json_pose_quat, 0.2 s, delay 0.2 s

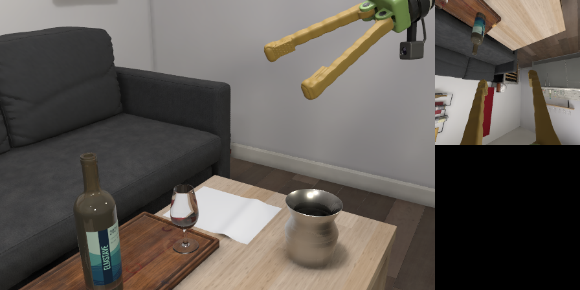R 205 506 524, 1 87 -50, -96 -13 -25, 96. Camera -314 709 632, 91 -18 -37, -20 -98 0
{"arm": {"position": [0.205, 0.506, 0.524], "rotation": [0.404, -0.691, 0.521, 0.296], "gripper": 0.096}}

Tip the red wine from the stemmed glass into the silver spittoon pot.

{"arm": {"position": [0.205, 0.507, 0.491]}}
